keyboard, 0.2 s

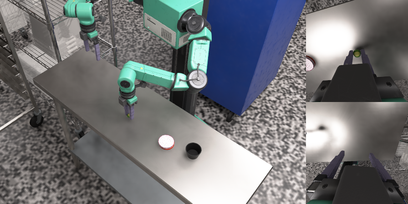R -279 974 1196, 0 100 0, -66 0 75, 80. L -99 1128 943, 0 100 0, -66 0 75, 25. Camera 1164, 1 74 67, 100 -1 0

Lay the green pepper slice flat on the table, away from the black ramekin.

L> a8 w4 x1
